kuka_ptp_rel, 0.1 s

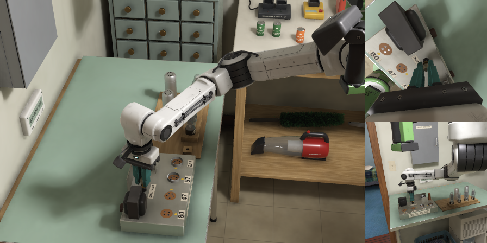R joints 38 66 -89 83 67 -89 168, 922 -17 91, -1 0 -100, 84 -54 0, 14. Torso joints 565. Base. Camera 943 1233 1270, -9 -79 -61, -99 12 -1

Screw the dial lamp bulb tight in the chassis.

GRIP(29.1)
